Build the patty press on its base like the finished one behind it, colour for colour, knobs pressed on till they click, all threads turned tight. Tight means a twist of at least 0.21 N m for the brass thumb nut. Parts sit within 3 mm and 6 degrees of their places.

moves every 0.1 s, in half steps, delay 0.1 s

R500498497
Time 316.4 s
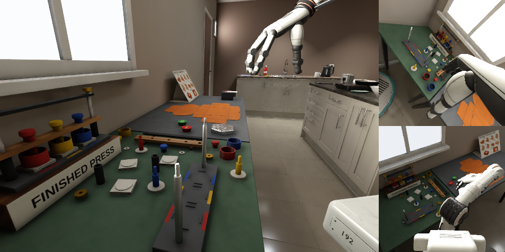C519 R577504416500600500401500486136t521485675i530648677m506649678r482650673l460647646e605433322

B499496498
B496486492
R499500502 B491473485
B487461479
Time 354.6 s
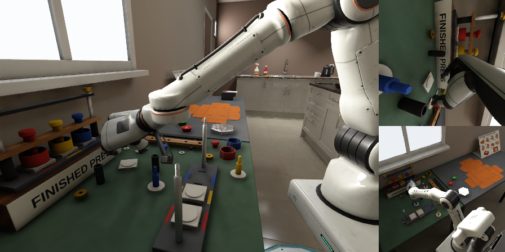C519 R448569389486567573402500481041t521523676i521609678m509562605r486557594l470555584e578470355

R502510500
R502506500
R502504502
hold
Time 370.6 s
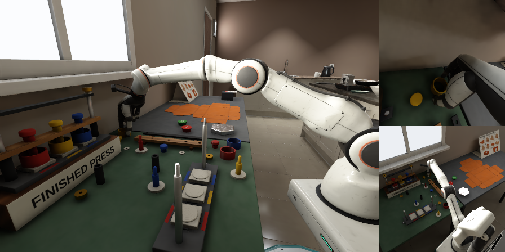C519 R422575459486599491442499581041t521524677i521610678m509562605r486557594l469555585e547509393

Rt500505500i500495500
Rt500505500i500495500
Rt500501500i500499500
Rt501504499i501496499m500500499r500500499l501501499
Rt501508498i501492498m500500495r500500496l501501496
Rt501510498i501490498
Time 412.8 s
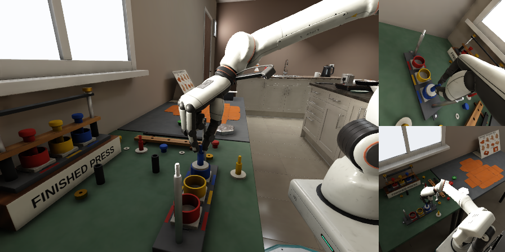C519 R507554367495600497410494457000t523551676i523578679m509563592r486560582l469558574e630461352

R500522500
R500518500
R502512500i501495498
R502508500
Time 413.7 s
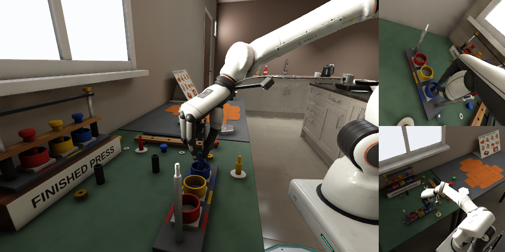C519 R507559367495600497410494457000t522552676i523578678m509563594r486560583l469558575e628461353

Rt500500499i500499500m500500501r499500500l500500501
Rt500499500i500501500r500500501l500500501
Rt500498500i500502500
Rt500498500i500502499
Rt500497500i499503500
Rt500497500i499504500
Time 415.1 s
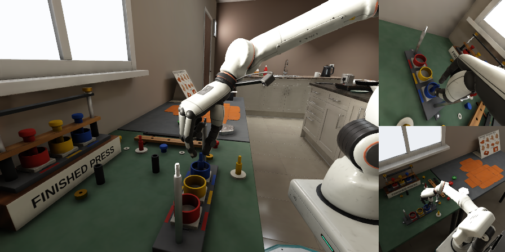C519 R507556367495600497410494457007t522546677i522586678m509563601r486559590l469555583e629461352

R525446486502488498500m499500503r500500502
R547454477502480498500r500499502
R570470466502470498500m500499502
R584488469502464496500
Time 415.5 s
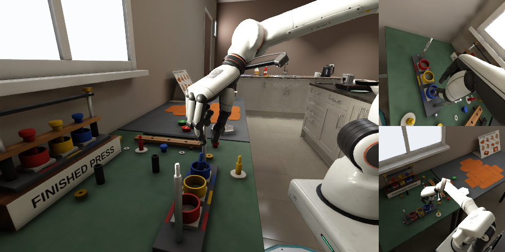C519 R515546363495600498415495447006t521547677i522586678m508563604r486558593l470555585e636463350

R583506487502462494500
R573522516502464494500
R555536547502468494500
R540542562502472494500
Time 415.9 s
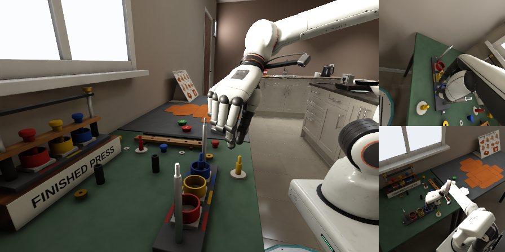C519 R532548363496600500432498426006t521547677i522586678m509562605r486558593l470555585e643465344

R526540559500480494500m499500500
R517532545500486494500
R508522526i501500500
R503516510502498498500
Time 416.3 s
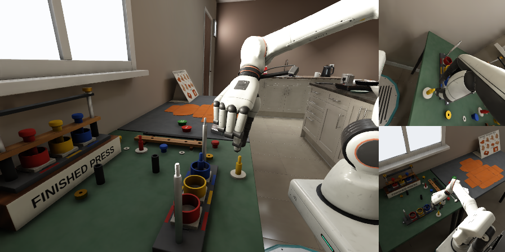C519 R537555374498600500443499418006t521547677i522586678m508562605r486558593l470555585e633462345

R500512504
R500508500
R500504500
hold
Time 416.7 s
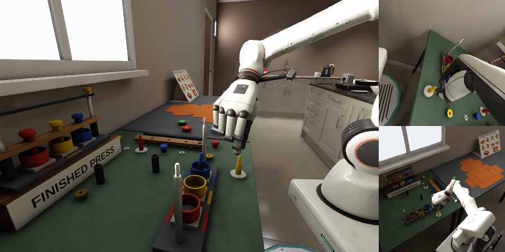C519 R537558374499600501443500418006t521547677i523586678m508562606r486558593l470555585e632462346

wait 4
Rm499500500
hold
hold
R500504500m499500500
R500510500i501500500
R502518500m499500500
R502524500
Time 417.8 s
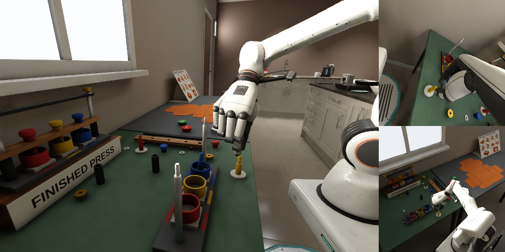C519 R537559374499600501443500418006t521547677i524586678m507562606r486558593l470555585e631462347

R502528500i501501501m499500500
R500526500
R500518500500498500500
R500512500
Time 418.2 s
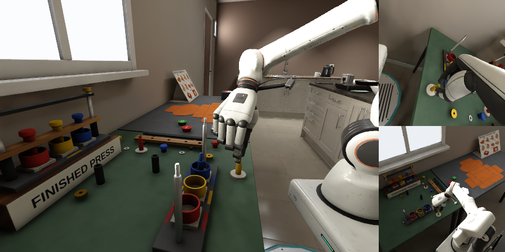C519 R537565374499600500443500418006t521547677i526586678m506562606r486558593l470555585e630462348

R500506500500500500500m499500500
Ri501500500
hold
Rt500505500i500497500
Rt500507500i500495500
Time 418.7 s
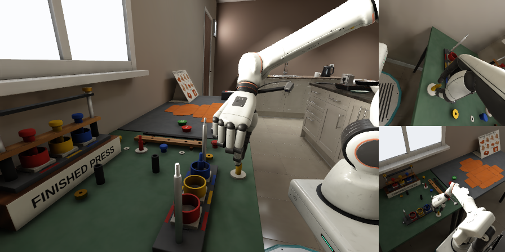C519 R537566374499600500444500417006t521547677i527586679m505562606r486558593l470555585e629461349

Ri500495500
Rt500506499i500494499
Rt500501499i499497499m501500500
Rt501505498i499496498m501500499l500500499
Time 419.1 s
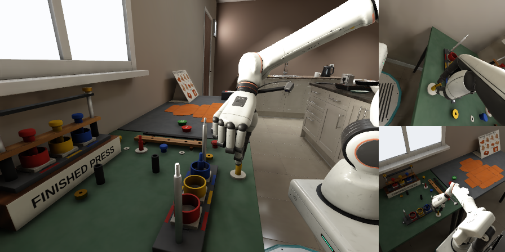C519 R537566374499600500444500417000t521553677i527581679m505562606r486558593l470555585e629461349

Rt501508497i499493497m502500495r500500497l500501497
Rt501512497i500491497r500500496l501501496
Rm501500495r500500496
Rt501510497m501500496r500500496l501501496
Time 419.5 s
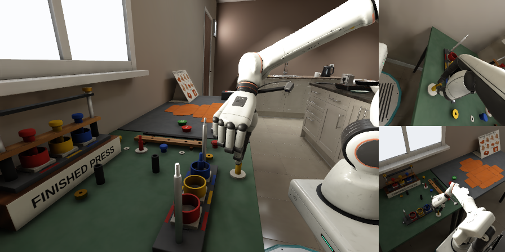C519 R537566374499600500444500417000t521554676i525580678m507562602r486558591l470556582e629461349

Ri500490497m501500496r500500496
Rm501500496r500501496l501501497
Rm501500496r500501496l500501497
R500498500m501500496r500501496l500501497
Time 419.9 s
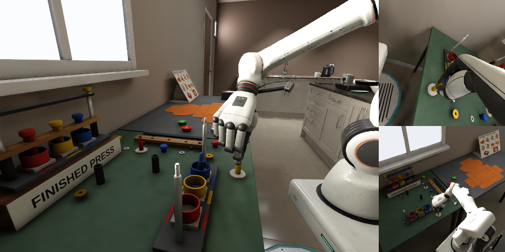C519 R537566374499600500444500417000t520554676i524580678m508563597r486558586l470557578e629461349

R500494500m501500496r499501496l500501497
R500486500m500500496r499501496l500501497
R494472496m500501496l500501497
R485458489m500501497r500502498
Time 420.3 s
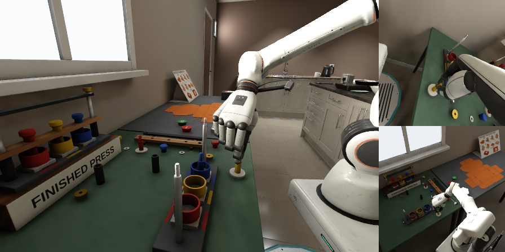C519 R537565374499600500444500417000t520554676i524580678m509563592r486559581l469559574e629461348

R470442476
R454432465
R437440454
R422454443
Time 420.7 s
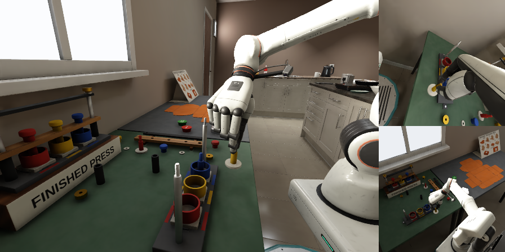C519 R531553369500600501444501417000t520554676i524580678m509564589r486560580l469559572e631462349

R414474435
R412490431
R422500441t500509497
R437504452
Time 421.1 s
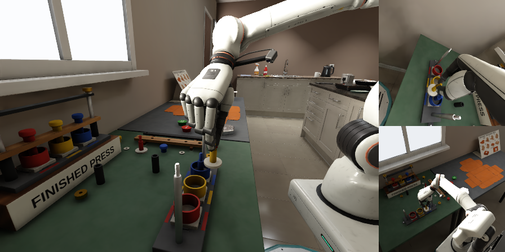C519 R513546356501600501444502417000t520554676i524580678m509564589r486561580l469559572e623460355

R460508470
R481510487
R494512496
R500510500
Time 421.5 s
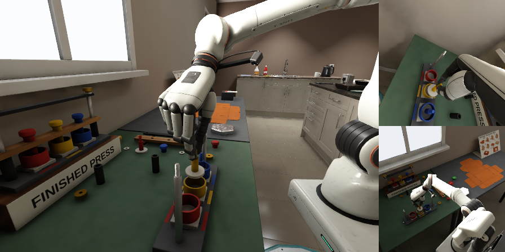C519 R502548348500600501444501417000t519554676i524580678m509564589r486561580l469559572e615460357

R502508502
R502504502
hold
hold
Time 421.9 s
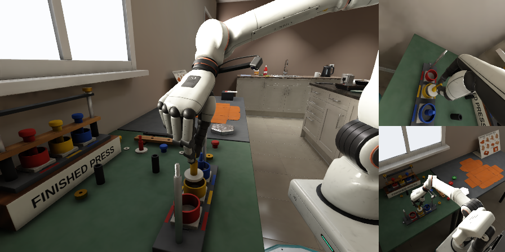C519 R502550348499600500444500417000t519554676i524580678m509564589r486561580l469559572e615460357

hold
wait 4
R502500502496500500500
R504502504492500500500
R504506504490500501500
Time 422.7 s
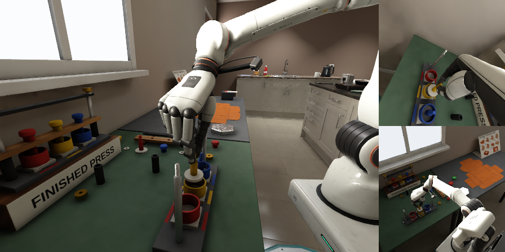C519 R502550348499600499444499417000t519554676i524580678m509564589r486561580l469559572e615460357

R504512504490500501500
R504516504492500500500
R502516502
R500516500
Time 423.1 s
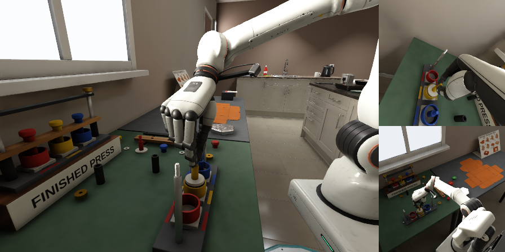C519 R503553348499600492444492418000t519554676i524580678m509564589r486561580l469559572e614460358

R502520500
R502522502
R502522502
R502518500
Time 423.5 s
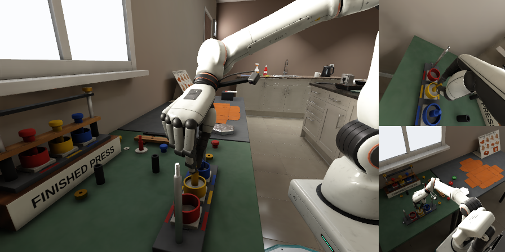C519 R503557348499600492444493418000t519554676i524580678m509564589r486561580l469559572e612460358

R502512500
Rt502509498i500490496
hold
hold
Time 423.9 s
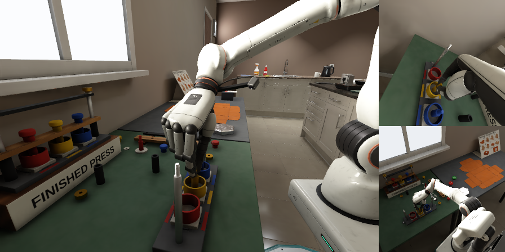C519 R503560348499600492444493418000t519554676i524580678m509564589r486561580l469559572e611460359

Rt502507498i501492498
Rt501502499i501497499
Rt500499500i501500500
Rt500498500i500501500
Rt500498500i499502500
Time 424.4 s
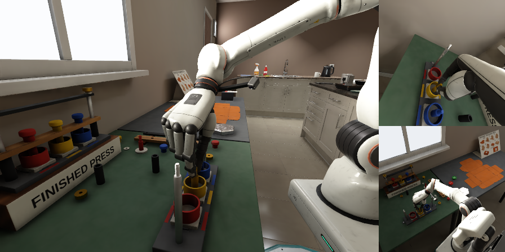C519 R503560348499600492444493418000t518553676i523581678m509564589r486561580l469559572e611460359

Rt500498500i499502500
Rt501495500i499505500m500499502r500499502l500499502
Rt502496500m500501505r500496504
Rt502497500m500499506r500498508l501497507
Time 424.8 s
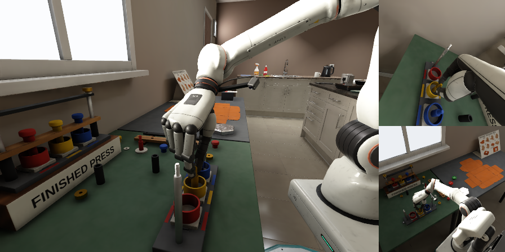C519 R503560348499600492444493418002t518550676i523583678m509564590r486560580l469559572e611460359

Rt502499500m499499511r500499506l501498505
Rr500500504l502497505
R500492500m500501505r500500503l501499506
R500484502m500500503r500500503
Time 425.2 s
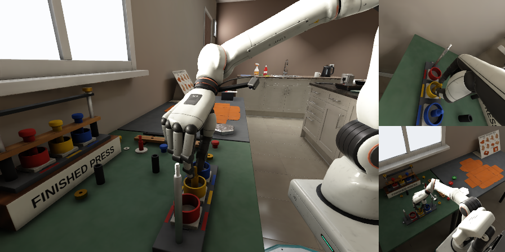C519 R503560348499600492444493418006t521547676i522587678m509562602r486557588l470555579e611460359

R495474508500502500500m500500503r500500503
R487468521500504500500r500500503
R472472540500506498500m500500502r500500503l500500501
R458480559502508498500
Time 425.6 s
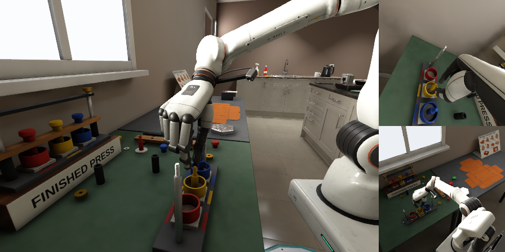C519 R501554351498600492442493419006t521547676i522587678m509562605r486557592l470555584e612460359

R443490578502512500500
R433496590502514500500
R430502594504516500500
R428500593504516500500
